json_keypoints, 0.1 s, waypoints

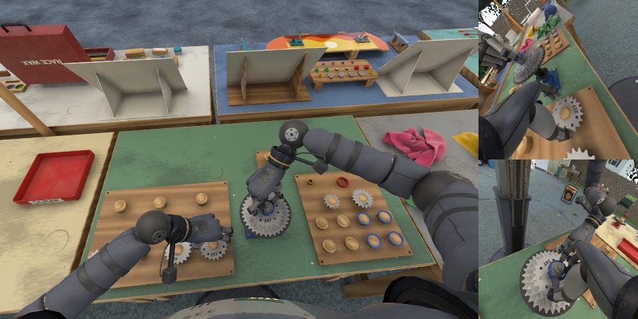R 351 -101 146, -24 -8 -97, -51 86 5, 25, tips 17 20 107, 17 74 108, 6 45 63, -10 43 56, -22 42 51. L 292 60 55, 1 -2 -100, -19 98 -3, 74, tips 15 -2 125, 24 -92 126, 6 -92 125, -10 -40 66, -21 -39 59. Base. Head -5 55. Camera 122 -6 720, 57 -5 -82, -8 -100 0
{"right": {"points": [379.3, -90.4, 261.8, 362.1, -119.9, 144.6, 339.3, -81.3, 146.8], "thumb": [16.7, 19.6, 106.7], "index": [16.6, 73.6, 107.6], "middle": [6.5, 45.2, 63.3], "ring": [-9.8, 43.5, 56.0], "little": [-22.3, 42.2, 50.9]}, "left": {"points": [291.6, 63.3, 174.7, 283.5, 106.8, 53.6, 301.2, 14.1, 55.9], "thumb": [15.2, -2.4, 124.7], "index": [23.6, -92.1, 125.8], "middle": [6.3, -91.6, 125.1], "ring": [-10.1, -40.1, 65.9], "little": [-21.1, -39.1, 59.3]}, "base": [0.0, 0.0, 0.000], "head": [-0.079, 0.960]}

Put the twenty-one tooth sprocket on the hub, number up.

{"right": {"points": [379.4, -90.4, 259.8, 358.3, -113.3, 143.0, 343.4, -88.0, 144.4], "thumb": [16.7, 23.6, 105.7], "index": [17.4, 67.6, 105.8], "middle": [6.5, 45.2, 63.4], "ring": [-9.9, 43.6, 55.7], "little": [-21.7, 41.5, 51.6]}, "left": {"points": [292.1, 63.4, 162.3, 284.1, 107.0, 41.2, 301.8, 14.0, 43.6], "thumb": [15.3, -2.1, 124.6], "index": [23.7, -92.4, 125.9], "middle": [6.3, -91.8, 125.1], "ring": [-10.2, -41.1, 64.8], "little": [-21.5, -39.5, 59.1]}, "head": [-0.067, 0.954]}
